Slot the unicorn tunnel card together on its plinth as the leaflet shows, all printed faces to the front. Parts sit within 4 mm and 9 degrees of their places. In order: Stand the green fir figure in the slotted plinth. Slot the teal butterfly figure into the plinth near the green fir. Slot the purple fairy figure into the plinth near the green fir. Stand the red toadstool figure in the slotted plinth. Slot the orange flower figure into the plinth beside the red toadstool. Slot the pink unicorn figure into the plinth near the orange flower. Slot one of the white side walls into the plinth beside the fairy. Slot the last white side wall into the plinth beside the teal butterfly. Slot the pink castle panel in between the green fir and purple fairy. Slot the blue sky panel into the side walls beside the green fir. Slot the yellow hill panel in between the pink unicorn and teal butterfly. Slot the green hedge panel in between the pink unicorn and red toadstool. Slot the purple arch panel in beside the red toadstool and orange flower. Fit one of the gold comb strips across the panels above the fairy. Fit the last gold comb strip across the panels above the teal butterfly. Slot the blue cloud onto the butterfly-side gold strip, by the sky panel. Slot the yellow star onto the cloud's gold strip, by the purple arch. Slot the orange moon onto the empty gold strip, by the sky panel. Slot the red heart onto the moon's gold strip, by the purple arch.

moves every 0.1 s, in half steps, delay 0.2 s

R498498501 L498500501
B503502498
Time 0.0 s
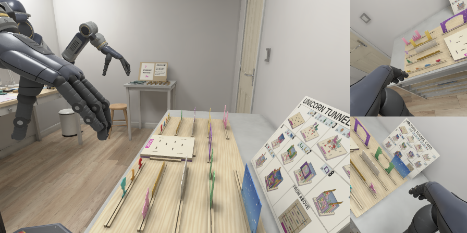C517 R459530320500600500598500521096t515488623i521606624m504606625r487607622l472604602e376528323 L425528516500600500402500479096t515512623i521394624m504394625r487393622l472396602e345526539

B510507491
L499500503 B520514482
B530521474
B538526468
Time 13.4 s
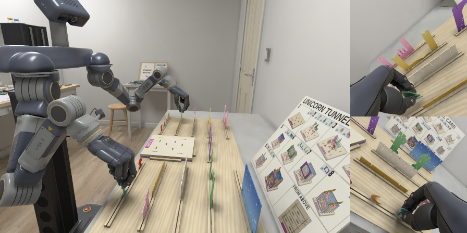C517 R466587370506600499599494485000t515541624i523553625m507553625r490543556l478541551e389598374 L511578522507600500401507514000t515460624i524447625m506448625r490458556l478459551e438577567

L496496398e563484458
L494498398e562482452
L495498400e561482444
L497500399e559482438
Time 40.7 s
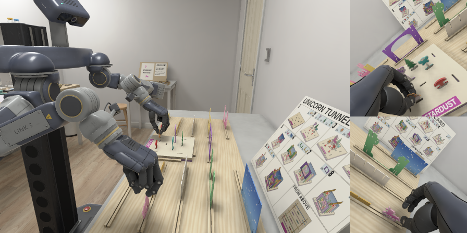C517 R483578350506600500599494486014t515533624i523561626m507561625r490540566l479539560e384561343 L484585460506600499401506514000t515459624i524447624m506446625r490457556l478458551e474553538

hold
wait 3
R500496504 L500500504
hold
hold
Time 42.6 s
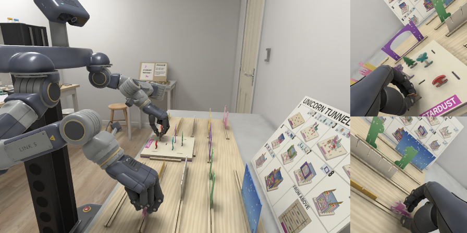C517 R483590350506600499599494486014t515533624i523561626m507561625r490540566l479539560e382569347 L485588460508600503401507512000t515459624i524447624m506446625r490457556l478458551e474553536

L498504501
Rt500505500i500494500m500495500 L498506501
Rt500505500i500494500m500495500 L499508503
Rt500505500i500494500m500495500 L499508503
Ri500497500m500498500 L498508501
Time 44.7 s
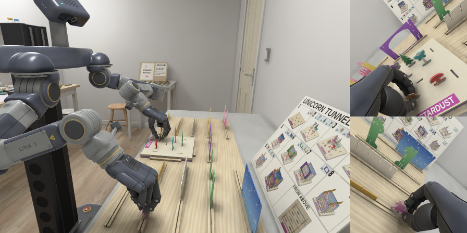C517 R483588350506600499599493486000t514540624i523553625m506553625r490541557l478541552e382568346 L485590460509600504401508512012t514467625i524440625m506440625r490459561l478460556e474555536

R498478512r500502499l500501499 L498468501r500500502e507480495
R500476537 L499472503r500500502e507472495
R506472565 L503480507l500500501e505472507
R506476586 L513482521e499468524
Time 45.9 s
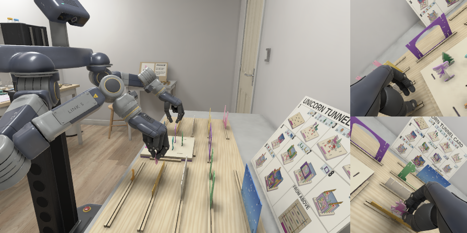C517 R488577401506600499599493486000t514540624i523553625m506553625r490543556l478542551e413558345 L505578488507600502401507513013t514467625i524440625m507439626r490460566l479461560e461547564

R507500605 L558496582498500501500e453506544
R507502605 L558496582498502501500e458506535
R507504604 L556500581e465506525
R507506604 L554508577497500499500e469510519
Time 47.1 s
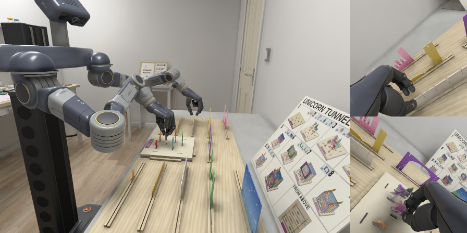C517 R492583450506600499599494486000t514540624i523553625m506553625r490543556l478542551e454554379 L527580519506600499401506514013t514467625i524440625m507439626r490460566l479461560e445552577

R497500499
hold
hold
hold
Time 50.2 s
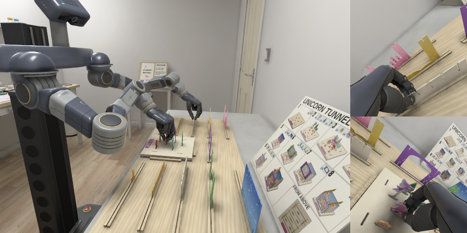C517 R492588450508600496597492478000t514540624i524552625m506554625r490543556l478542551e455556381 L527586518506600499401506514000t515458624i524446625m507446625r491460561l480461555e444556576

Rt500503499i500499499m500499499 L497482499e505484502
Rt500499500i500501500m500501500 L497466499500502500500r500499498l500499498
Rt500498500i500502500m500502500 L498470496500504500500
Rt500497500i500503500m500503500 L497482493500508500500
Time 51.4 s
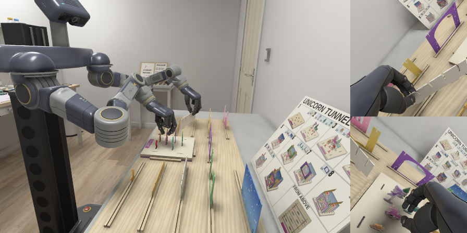C517 R492577450508600496597492478013t515533624i524560625m506561625r490541564l478540557e457549382 L523575504505600497418506557000t515458624i524446625m507446625r490458556l478458551e448551575

R506488456500498500500e480486458 L483488455500536500500
R511486428l500500501e462496431 L483490455500536500500
R514488409501498502500e448504418 L484490452500536500500
R518492403501496502500e438508420 L485490454499536498500
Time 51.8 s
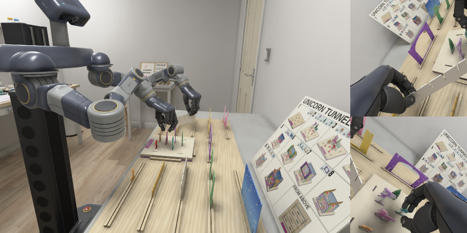C517 R494575441508600496597492479013t515533624i524560625m506561625r490540565l478540559e453545373 L520573495504600496434506575000t515458624i524446625m507446625r490458556l478458551e453550571

R517494402e431512425 L486492456500536500500
R515498402502498499500e426514433 L486494456500536500500
R516500404502496499500e426514442 L483494455498536501500
R518500403e432524457 L483494455498536501500
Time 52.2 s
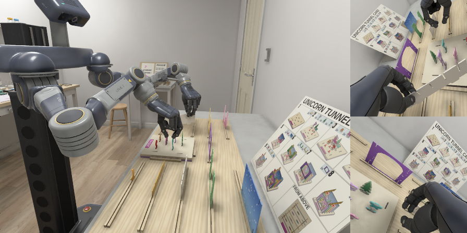C517 R498574419507600497598493481013t515533624i524560625m506561625r490540566l478540559e438547356 L517572485503600495458506590000t515458624i524446625m507446625r490458556l478458551e459550566

R518502403500498500500e436530466 L486496456500536500500
R517506402501498502500e438524472 L486496456500536500500
R515508402501498502500e442516475 L483498455500536500500
R516508404502498499500e446512479 L484500457500534500500
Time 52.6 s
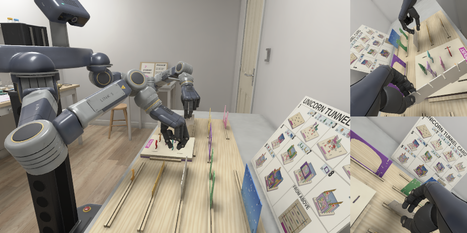C517 R502575397506600498598494483013t515533624i524560625m506561625r490540566l478540559e423553348 L514571475501600494484506599000t515458624i524446625m507446625r490458556l478458551e465549558

R516514409502496499500e453514487 L486504461500532500500
R514518416e465516493 L488508466500530500500
R510514446e479510496 L491508480500520500500
R502510480 L497506493500508500500
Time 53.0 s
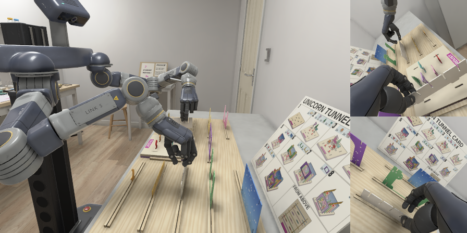C517 R506578377506600499599494486013t515533624i524560625m506561625r490540566l478540559e413556344 L511572466499600494510506599000t515458624i524446625m507446625r490458556l478458551e470548549

R498504496 L498506501
R498502501 L497508503500502500500
hold
hold
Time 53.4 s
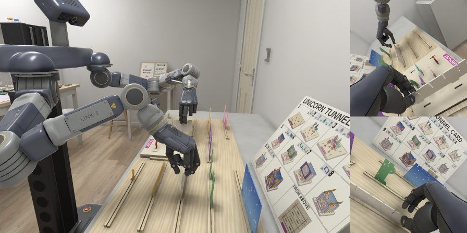C517 R506580374506600499599494486013t515533624i524560625m506561625r490540566l478540559e411556344 L511574465499600494514506599000t515458624i524446625m507446625r490458556l478458551e471549548

hold
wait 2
R498496505 L499500503
Lt501489496i498507497r500499500
L499498503
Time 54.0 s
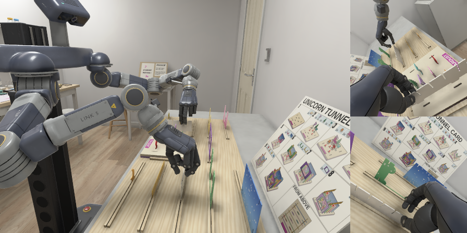C517 R506580374506600499599494486013t515533624i524560625m506561625r490540566l478540559e411556344 L511574465499600494514506599000t515458624i524446625m507446625r490458556l478458551e471549548

hold
hold
R498514501 L499518503496498502500
R499530503 L499534503494496502500
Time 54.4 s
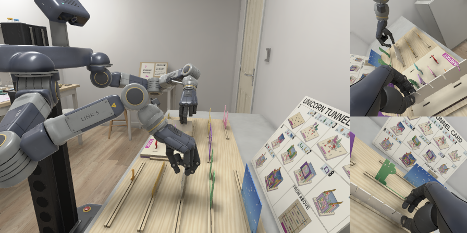C517 R506580374506600499599494485013t515533624i524560625m506561625r490540566l478540559e411556344 L511574465499600494514506599000t515459624i523447625m507446625r490457556l478458551e471549548

R499530503 L499534503
R498522501 L499526503
R498510501 L497516503
R498502501
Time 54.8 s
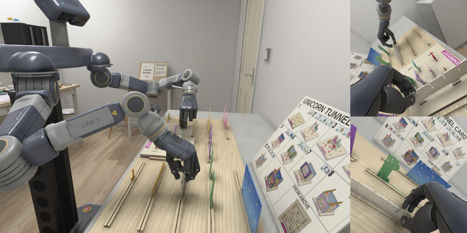C517 R507586374506600499599494486013t515533624i524560625m506561625r490540566l478540559e410560345 L511581465498600492513508599000t515459624i523447625m507446625r490457556l478458551e469555548

hold
hold
Rt500503500i500498500m500497500
Ri500497500m500496500 L499500498
Rt500503500m500496500
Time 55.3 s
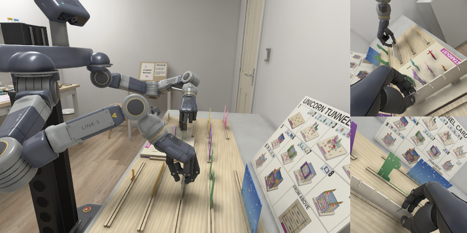C517 R507586374506600499599494485012t515534624i524560625m506560625r490540566l478540559e410560345 L511582465498600492513508599000t515459624i523447625m507446625r490457556l478458551e469555549

Rt500503500i500497500m500496500 L498502501
Rt500503500i500497500m500496500 L499506503
Rt500503500i500496500m500495500 L499510503e498498505
Rt500503500i500496500m500496500 L498508501e498498505
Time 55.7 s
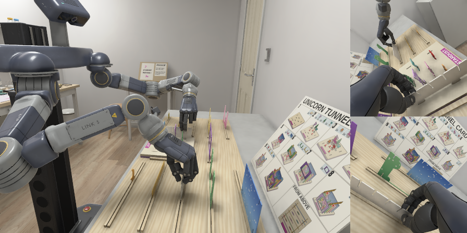C517 R507586374506600499599494485003t515538624i524556625m506555625r490540566l478540559e410560345 L511583465498600492513508599000t515459624i523447625m507446625r490457556l478458551e469555548

Rt500499500i500496500m501500500 L496504502
Rt500502499i499500500m500499499
Rt501508498i499499499m500497498r500500499l501500499 L498502501
Rt502513496i498497498m499494497r500500497l501500497 L498500501
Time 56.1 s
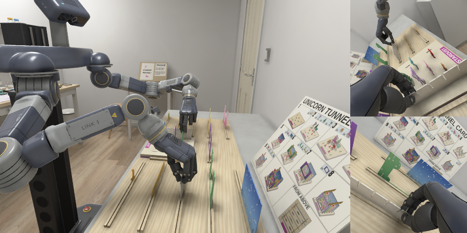C517 R507586374506600499599494485000t515538624i524553625m506553625r490540566l478540559e410561345 L511584465498600492512508599000t515459624i523446625m507446625r490457556l478458551e468555549

Ri499496498
Rt501511496i499495498m499493497r500500497l501500498
Rr500500497l500500498
R498490501l500500498 Lt501494498i499503499m500503499
R498476501r500500497l500500498 Lt501500500i500501500m500501500
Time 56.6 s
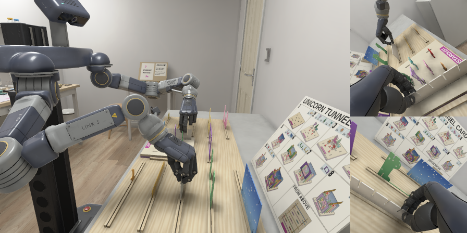C517 R507586374506600499599494486000t515540624i524553625m506553625r491540561l479540556e410561345 L511584465498600492512508599000t515459624i523447625m507446625r490457556l478458551e468555549

R498472501500498500500 Lt500501500i500498500m500498500
R497478503500496500500r500501497l500501498e507480495 Lt500502500i500497500m500497500
R499482507500492500500e505484496 L498498501t500503500i500496500m500496500
R499484513500486500500 L498496501t500506500i500495500m500495500r500501502l500501501
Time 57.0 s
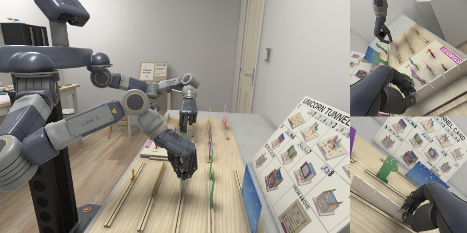C517 R506582374506600499599494486000t515540624i524553625m506552625r491540559l479540554e411557344 L511584465498600492512508599001t515461624i523445625m507445625r490457556l478458551e469555549

R499484522500480500500r499501499l500501499 L498486501t500506500r500500504l501502505
R497484529500476500500 L498470501r500501503l500501504
R497486534500472500500 L499468503500498500500r500502506l501502504
R498486536500472500500t500511496r500501499l500500499 L500480504l500501504
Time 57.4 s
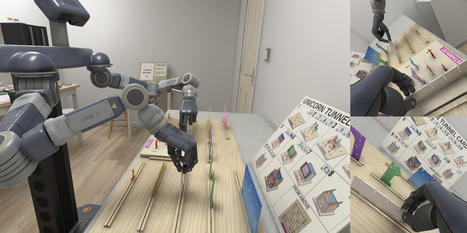C517 R507579378506600500600494499000t515540624i524553625m506552625r490541557l478541552e412556344 L511582465498600492512508599012t515466624i523440625m507439625r490458559l479460554e469554549

R498488536500472500500 L507488512500492500500r500501505l500500504
R498490536502472499500 L517486525500484500500r500500502
R498490536502472499500e514494503 L527482539500478500500r500500502
R498490536500472500500 L539480551502470499500l501500501
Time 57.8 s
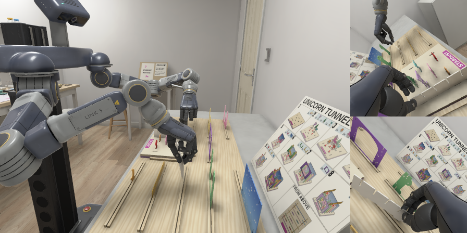C517 R506576386506600501598494520000t515540624i524553625m506552625r490542556l478542551e415556345 L513578467498600492508508599013t515467624i523439625m507439625r490460565l478461558e469552550

R498490536499472498500 L546482559502466499500e486484530
R498490538500472500500 L547484560500466500500e487484527
R498492538500474500500 L545486561499466498500e487488525
R498492536502474499500 L545486561499466498500
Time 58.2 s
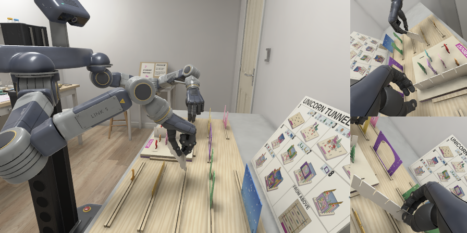C517 R506574394506600502591494541000t515540624i524553625m506552625r490542556l478541551e418554346 L522574478500600493485507599013t515467624i523439625m507439625r490460566l479461560e466549557

R498492536502472499500 L547488560502466499500
R498494536500472500500 L546490559502468499500
R498494536500472500500 L546490559500468500500
R498494536500472500500 L545488561500466500500e495482513
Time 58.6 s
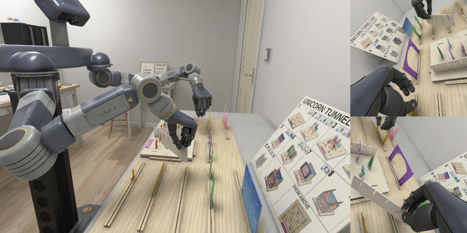C517 R506573402505600504580494560000t515540624i524553625m506552625r490542556l478541551e423554348 L533571492502600493460507591013t515467624i523439625m507439625r490460566l479461560e463547561

R498494536500472500500 L544488559502466499500e496480510
R498494536500472500500 L547490560502466499500e498484505
R498494536500474500500 L546492559502466499500e501484502
R498496536500474500500 L546494559502466499500e502486499
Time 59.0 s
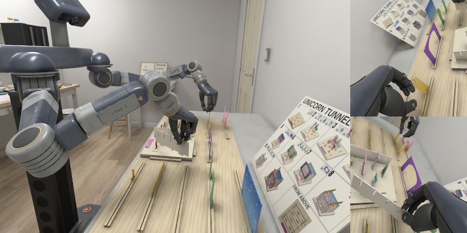C517 R506571411504600505563494577000t515540624i524553625m506552625r490542556l478541551e429553351 L545569507504600494435507576013t515467624i523439625m507439625r490460566l479461560e462544563

R498496536502472499500 L546492559500466500500e505484496
R498498536502472499500 L546492559500466500500e507478495
R498498536500472500500 L546494559502466499500e509482490
R498498536500472500500 L546494559502466499500e513486484
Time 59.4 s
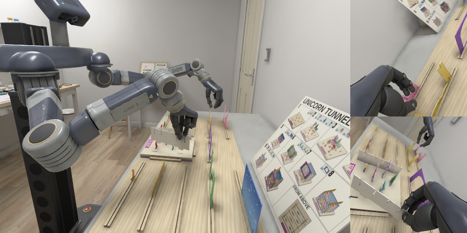C517 R506571418503600506548493588000t515540624i524553625m506552625r490542556l478541551e435553355 L555568519504600495419506559013t515467624i523439625m507439625r490460566l479461560e463539563

R498500536500472500500 L546496559502466499500e514482481
R498502536500472500500 L547496560502466499500e518480475
R498504531500476500500 L546498559501466497500e519484473
R497508523500482500500 L543504556501468497500e524482468
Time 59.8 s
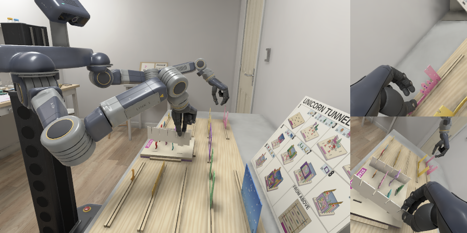C517 R506571427502600506525494597000t515540624i524553625m506552625r490542556l478541551e442551360 L567567534505600498406505532013t515467624i523439625m507439625r490460566l479461560e466535559

R497508512500488500500 L532506541502476499500e521488467
R498504505500492500500 L515502520502486499500
R496504502 L502504506
R496506500 L498502501
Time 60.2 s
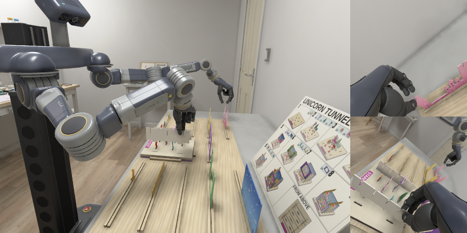C517 R506573431501600506515494599000t515540624i524553625m506552625r490542556l478541551e444551363 L575569543506600499401506515013t515467624i523439625m507439625r490460566l479461560e470533554

R497506499t499510496i499496499r500501500
hold
hold
L497498499500498500500
